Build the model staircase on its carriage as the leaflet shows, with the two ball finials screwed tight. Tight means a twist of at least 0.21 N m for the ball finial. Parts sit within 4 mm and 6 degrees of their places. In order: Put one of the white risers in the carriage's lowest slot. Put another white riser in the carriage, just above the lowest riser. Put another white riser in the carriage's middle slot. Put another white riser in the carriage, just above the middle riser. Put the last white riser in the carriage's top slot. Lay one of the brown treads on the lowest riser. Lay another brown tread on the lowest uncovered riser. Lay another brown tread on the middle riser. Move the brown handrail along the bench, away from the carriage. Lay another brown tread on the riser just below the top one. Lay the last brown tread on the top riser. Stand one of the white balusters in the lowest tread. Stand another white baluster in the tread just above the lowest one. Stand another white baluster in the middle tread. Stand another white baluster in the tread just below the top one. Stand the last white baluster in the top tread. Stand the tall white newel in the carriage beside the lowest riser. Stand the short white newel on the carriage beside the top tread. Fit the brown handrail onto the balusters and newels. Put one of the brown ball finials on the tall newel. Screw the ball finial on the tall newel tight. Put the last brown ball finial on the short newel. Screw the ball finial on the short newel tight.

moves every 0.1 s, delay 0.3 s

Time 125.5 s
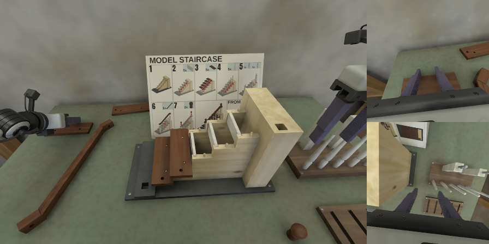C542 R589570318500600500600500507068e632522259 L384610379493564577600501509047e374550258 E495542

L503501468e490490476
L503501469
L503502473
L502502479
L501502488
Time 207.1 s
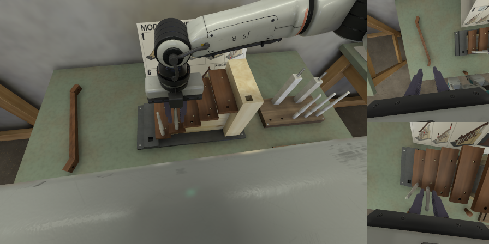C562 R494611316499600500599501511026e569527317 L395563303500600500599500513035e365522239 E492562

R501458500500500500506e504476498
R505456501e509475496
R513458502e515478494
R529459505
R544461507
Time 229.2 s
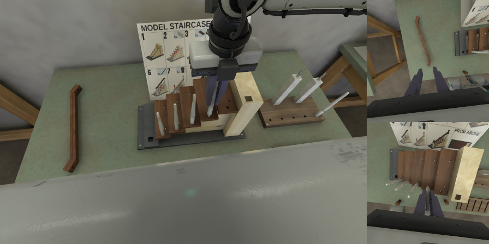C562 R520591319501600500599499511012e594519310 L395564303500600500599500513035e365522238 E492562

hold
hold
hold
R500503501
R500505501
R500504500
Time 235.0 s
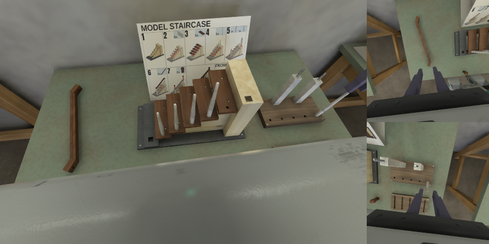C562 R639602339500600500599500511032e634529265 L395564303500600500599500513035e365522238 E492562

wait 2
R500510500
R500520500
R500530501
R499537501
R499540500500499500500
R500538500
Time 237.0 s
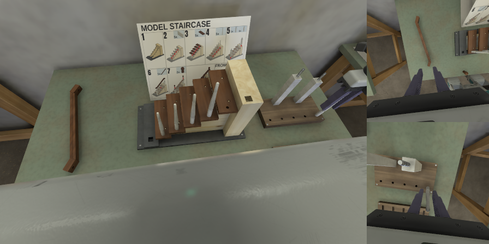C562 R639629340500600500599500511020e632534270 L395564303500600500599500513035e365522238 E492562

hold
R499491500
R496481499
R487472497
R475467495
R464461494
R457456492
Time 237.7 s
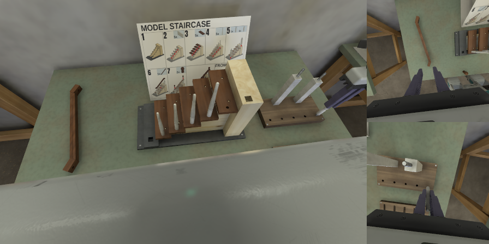C562 R638625340500600500599500511012e633533269 L395564303500600500599500513035e365522238 E492562

R454453491
R454453491
R453454491
R452454491
R449457491e493492517
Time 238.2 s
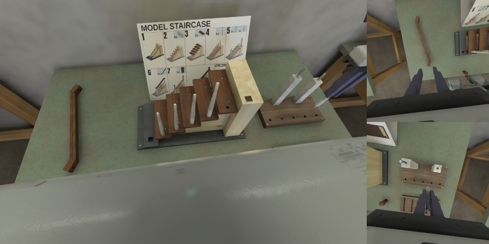C562 R619603336501600501599499511012e635529262 L395564303500600500599500513035e365522238 E492562

R446461491e491490522
R443466490e488489527
R440472489
R438479488
R436485488
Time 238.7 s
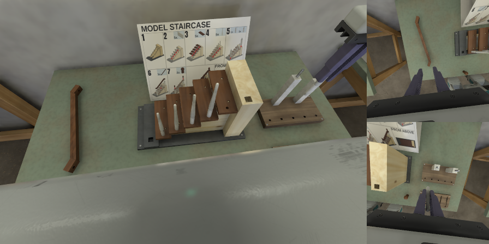C562 R592579331501600501599499511012e633526269 L395564303500600500599500513035e365522238 E492562

R435490488
R436494488e466487538
R441498489e465488534
R449501490e467490528
R463508493e477498519
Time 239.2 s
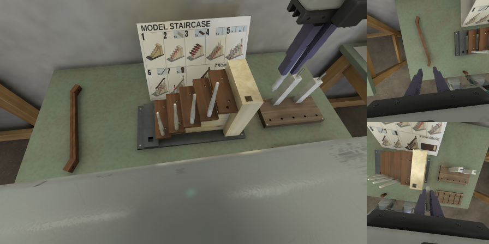C562 R558568324501600500599499512012e620520289 L395564303500600500599500513035e365522238 E492562

R479515497
R491520499
R496521499
R499520500
R500517500
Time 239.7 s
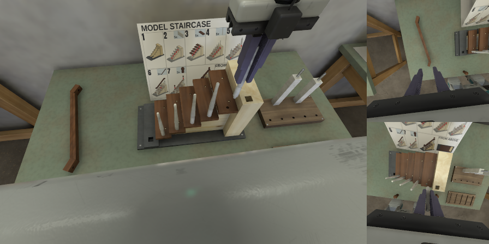C562 R534571320501600500599499511012e606517302 L395564303500600500599500513035e365522238 E492562

R501510500
hold
R500500500
hold
hold
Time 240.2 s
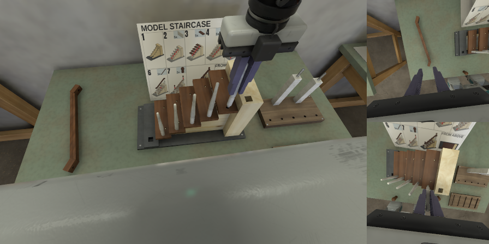C562 R533580320500600500599500511012e606521303 L395564303500600500599500513035e365522238 E492562

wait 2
R499502501
R499504501
R500504501
R501503501500501500500
R500502501
R499501500
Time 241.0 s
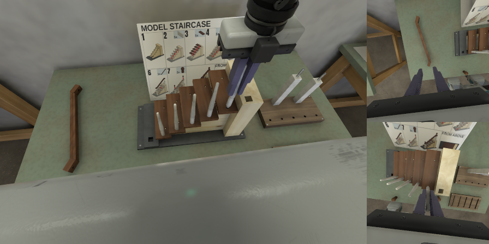C562 R533581320500600500599500511012e606521303 L395564303500600500599500513035e365522238 E492562

hold
R500500499
R501501499
hold
R500501500
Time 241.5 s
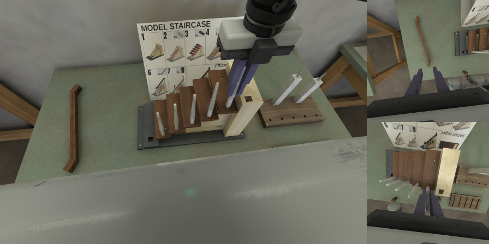C562 R533582320500600500599500511012e606522303 L395564303500600500599500513035e365522238 E492562

R500502500
hold
hold
hold
R500502500
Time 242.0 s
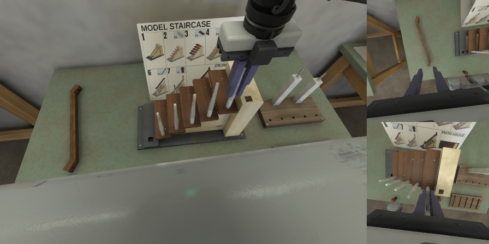C562 R533583320500600500599500511012e606522303 L395564303500600500599500513035e365522238 E492562

R500505500
R500505500
R500502500500500500510
R500501500500500500503
hold
R500500501
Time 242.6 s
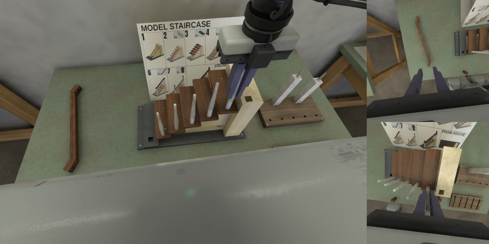C562 R533584320500600500599500511012e606523303 L395564303500600500599500513035e365522238 E492562

hold
hold
hold
hold
R500500500500500500511
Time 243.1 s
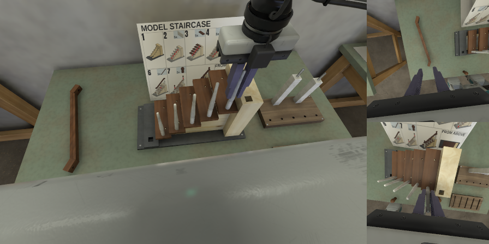C562 R533584320500600500599500511015e606523303 L395564303500600500599500513035e365522238 E492562

hold
hold
hold
hold
hold
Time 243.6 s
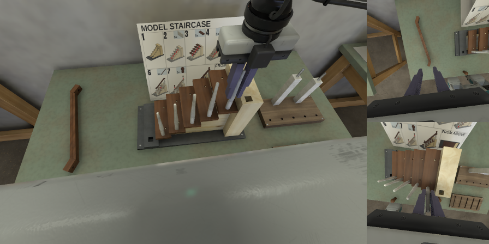C562 R533584320500600500599500511016e606523303 L395564303500600500599500513035e365522238 E492562

hold
hold
hold
hold
hold
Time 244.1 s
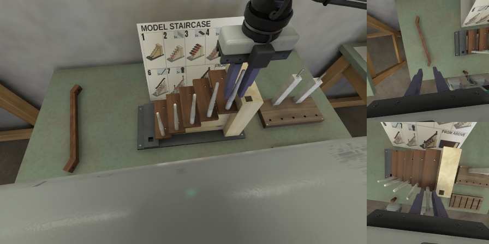C562 R533584320500600500599500511026e606523303 L395564303500600500599500513035e365522238 E492562

hold
R500490500
R500478500
R499468499
R499461500
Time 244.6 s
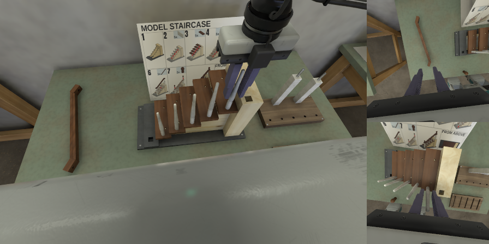C562 R533584320500600499599500511026e606523303 L395564303500600500599500513035e365522238 E492562

R502459504
R505462510500500500520e497481498
R511470525e499481496
R519478540e500485496
R528489548e502494497
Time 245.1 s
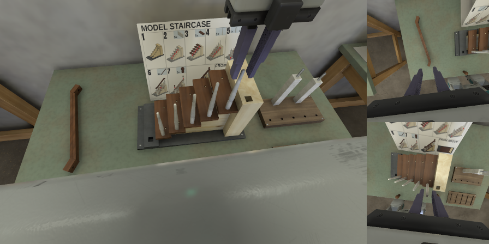C562 R534565321500600500599500511026e604516303 L395564303500600500599500513035e365522238 E492562

R535499548e505502497
R544512538
R551522527
R554529517
R554532512
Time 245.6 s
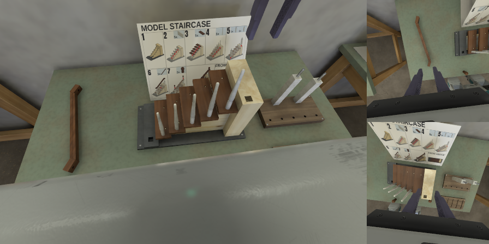C562 R547557343499600499599501511046e605510301 L395564303500600500599500513035e365522238 E492562

R554532509
R553531509
R552531509
R550530508
R542525506
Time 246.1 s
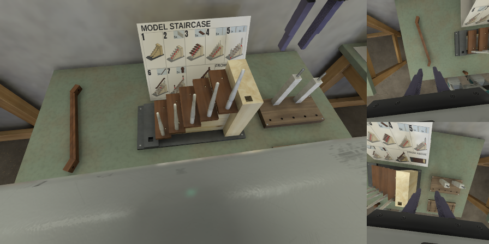C562 R577573351499600500599501511046e618519292 L395564303500600500599500513035e365522238 E492562

R530520505
R516517503
R506515501e501499498
R502509501e501498498
hold
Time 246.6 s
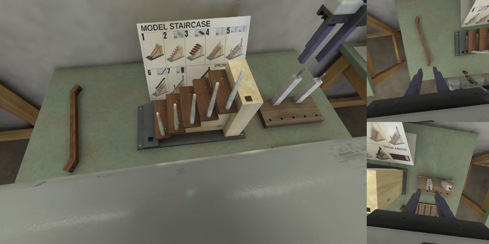C562 R599587355500600500599500511046e624525285 L395564303500600500599500513035e365522238 E492562

hold
hold
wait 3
R500509500
R499519500500499500500
R499529500
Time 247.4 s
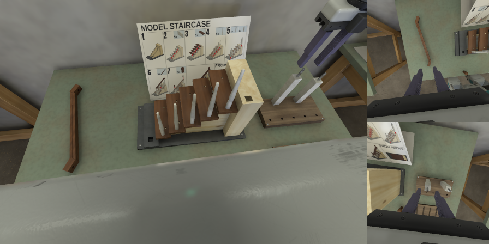C562 R600590355500600500599500511046e624525284 L395564303500600500599500513035e365522238 E492562

R500536499
R500539500
R499537500
R499530500
R500522500
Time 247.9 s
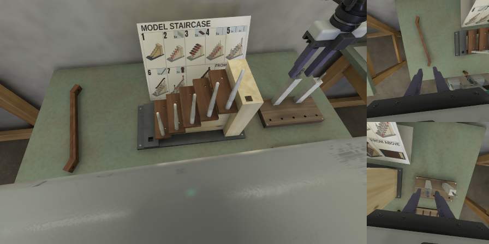C562 R600604355500600500599500511046e624528284 L395564303500600500599500513035e365522238 E492562

R500511500
R500503500
hold
R501500500500500500460
R500500500500500500460
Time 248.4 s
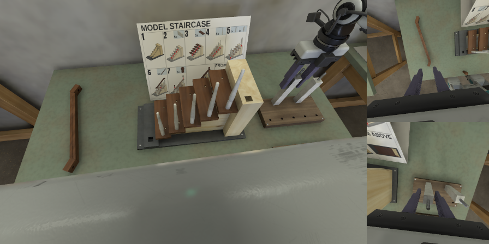C562 R599616355500600500599500511046e623533286 L395564303500600500599500513035e365522238 E492562

R500500500500500500460
hold
R500499500500500500462
hold
hold
R500500500
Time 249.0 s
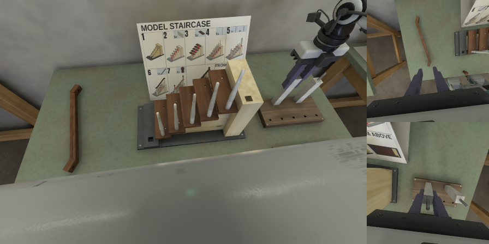C562 R599616355500600500599500511025e623533286 L395564303500600500599500513035e365522238 E492562

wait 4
R500489500
R500477500
R498466498
R494461493
R485462482
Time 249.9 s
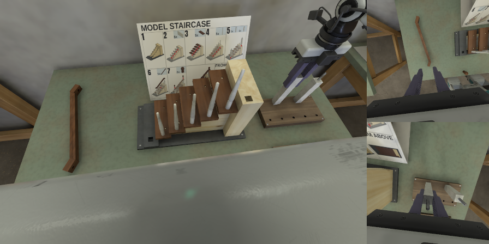C562 R599613355500600500599500511026e623532285 L395564303500600500599500513035e365522238 E492562

R475467470
R467472460
R463477454
R462478453e506493488
R461478452e503492493
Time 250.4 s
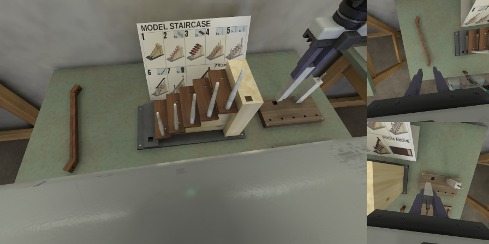C562 R591594345500600501599499511026e627528280 L395564303500600500599500513035e365522238 E492562

R461478451e501493497
R461479452
R460478452
R460478452
R460478452
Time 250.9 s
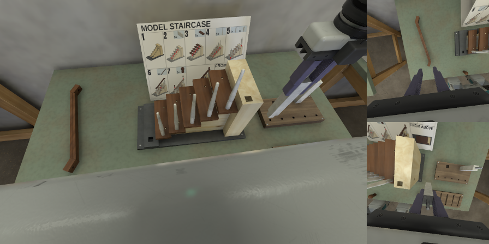C562 R571582319501600501599499511026e630524274 L395564303500600500599500513035e365522238 E492562

R460478452
R460478452e473472530
R458479454e464465533
R453483458e452462537
R448489464
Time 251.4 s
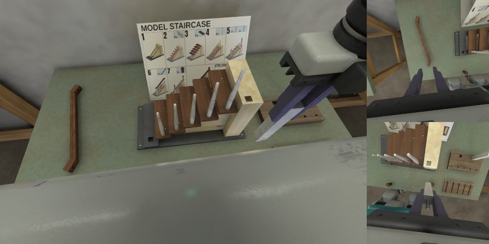C562 R549570293501600501599499511026e624518284 L395564303500600500599500513035e365522238 E492562

R442499479
R438509495
R441519512
R446525525
R450529533
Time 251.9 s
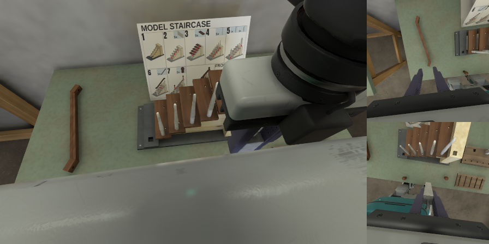C562 R522565277501600501599499512026e595498303 L395564303500600500599500513035e365522239 E492562

R452530536
R452531536e462516509
R452531536
R453531537
R455531536
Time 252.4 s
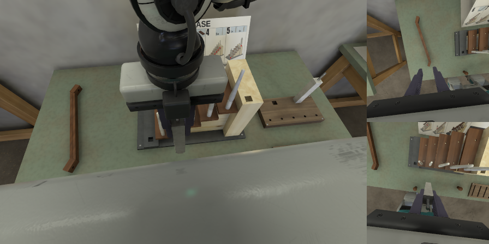C562 R495579292501600499599499511026e568504313 L395564303500600500599500513035e365522238 E492562

R462529530
R471527522
R481524514
R489522508
R495521504
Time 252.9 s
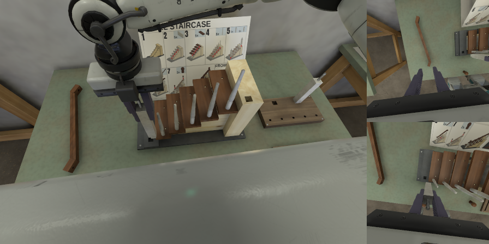C562 R473595309501600499599499511026e548515315 L395564303500600500599500513035e365522238 E492562

R498521502
R498519501
R500517500
R500510500
hold
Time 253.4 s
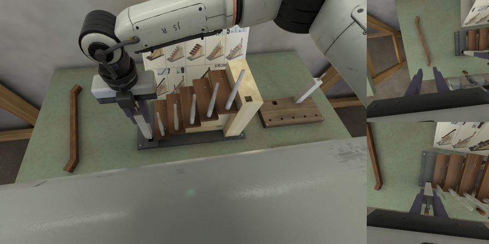C562 R468607312500600500599500511026e542522315 L395564303500600500599500513035e365522238 E492562

hold
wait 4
R500502500
R500504499
R501504500
R501502501
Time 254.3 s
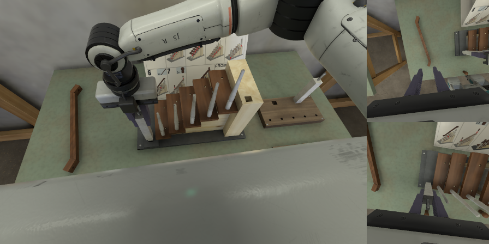C562 R468611312500600500599500511026e541525315 L395564303500600500599500513035e365522238 E492562

R500501500500501500500
R499501500
R499501499
hold
R500500499
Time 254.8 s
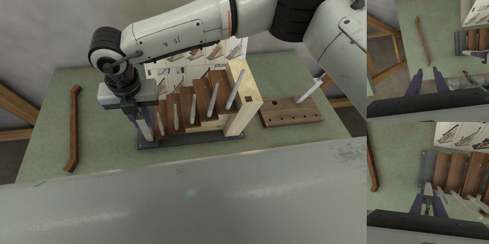C562 R469612312500600500599500511026e541526315 L395564303500600500599500513035e365522238 E492562

R501500499
R501501500
R500502500
hold
R500500500
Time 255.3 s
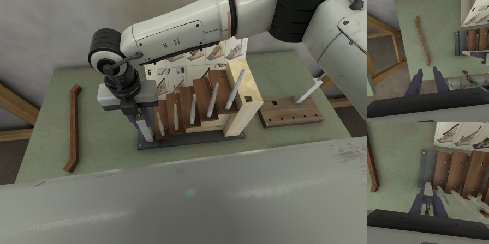C562 R469613312500600500599500511026e541526315 L395564303500600500599500513035e365522238 E492562

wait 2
R500503500
R500507500
R500509500
R500508500
R500505500
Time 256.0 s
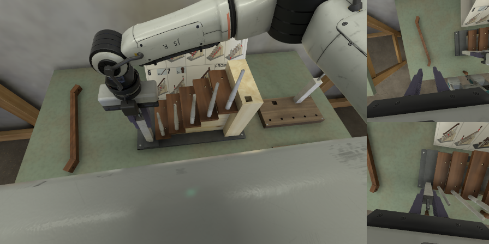C562 R469614312500600500599500511026e541526315 L395564303500600500599500513035e365522238 E492562

R500503500500500500512
hold
hold
hold
hold
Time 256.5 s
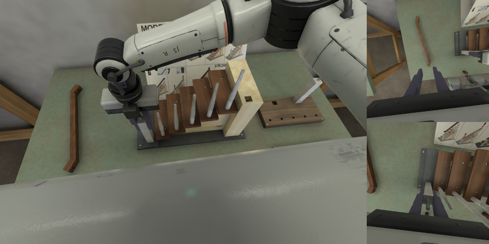C562 R468617312500600500599500511026e541528315 L395564303500600500599500513035e365522238 E492562

hold
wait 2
R500489500
R500476500
R500465501
R501459501500500500508
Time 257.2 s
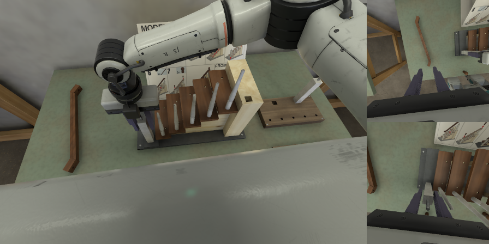C562 R469617312500600500599500511038e541529315 L395564303500600500599500513035e365522238 E492562

R505458504
R512459508
R525462518
R538466527
R545470533
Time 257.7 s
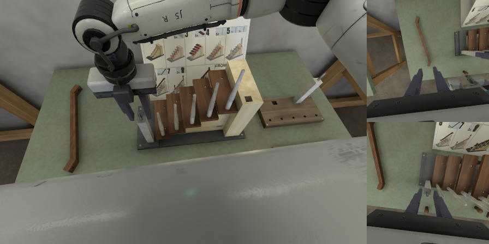C562 R469599313499600500599500511039e544519315 L395564303500600500599500513035e365522238 E492562

R548473534
R551475533
R553478532
R556484529
R559490526
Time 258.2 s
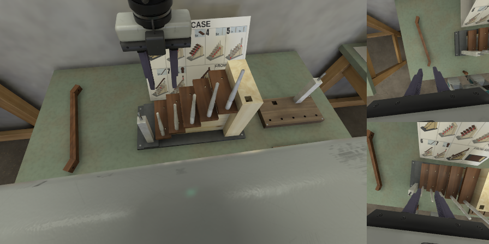C562 R490580328499600500599501511046e564510315 L395564303500600500599500513035e365522238 E492562

R562496522
R564501518e543503483
R564507514500500499500e542505480
R563512511
R563515509
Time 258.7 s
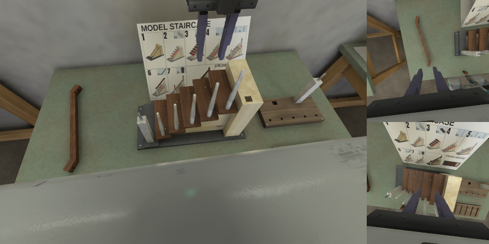C562 R521573343499600500599501511046e589510310 L395564303500600500599500513035e365522238 E492562

R564515508
R564514508
R564515509
R564515509
R564514509e518505479
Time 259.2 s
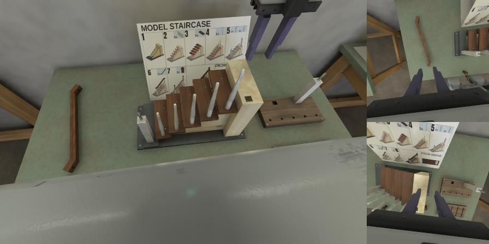C562 R557579349499600500599501511046e611516297 L395564303500600500599500513035e365522238 E492562

R564514508
R563514508
R563515509
R561515508
R552512507
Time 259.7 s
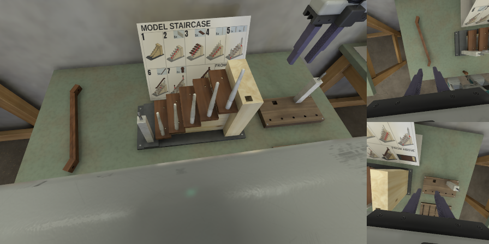C562 R592586354499600500599501511046e623520285 L395564303500600500599500513035e365522238 E492562

R540511505
R522512504
R509514502
R502509501500499499500
hold
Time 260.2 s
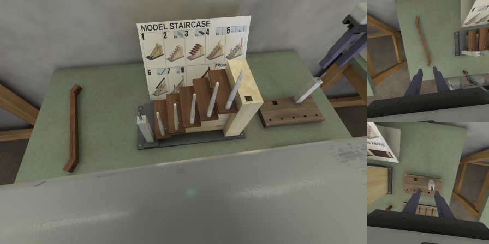C562 R622594357499600500599501511046e625524282 L395564303500600500599500513035e365522238 E492562

hold
hold
R500500500
hold
hold
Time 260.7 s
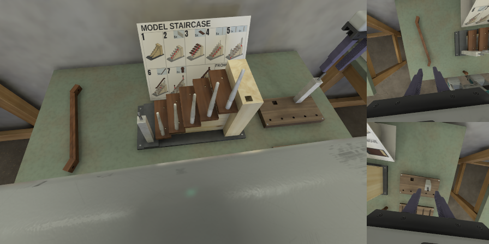C562 R624598358500600500599500512046e625525283 L395564303500600500599500513035e365522238 E492562

R500509500
R500519500
R500530501
R500536501
R500539500e497507503
R499537500501500500500e496507506
R500529501e496508505
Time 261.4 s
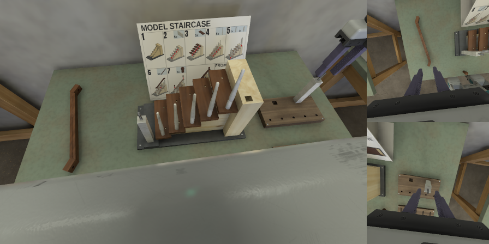C562 R624605358500600500599500512046e625528284 L395564303500600500599500513035e365522238 E492562

R500522500e497508504
R500511500e499506502
R500503500
hold
R500499500500500500460
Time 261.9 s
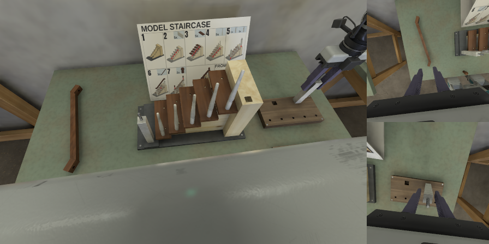C562 R624624358500600500599500511046e622533287 L395564303500600500599500513035e365522238 E492562

R500500500500500500460
R500500500500500500460
hold
R500500500500500500460
hold
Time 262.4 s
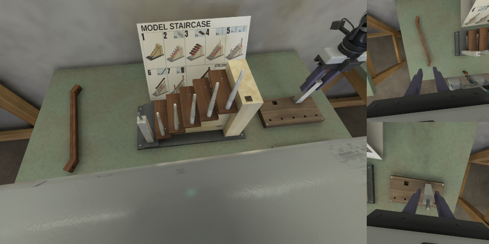C562 R624624358500600500599500511046e623533287 L395564303500600500599500513035e365522238 E492562

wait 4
R500491500
R499482500
R495475498
R489470495
R480463490
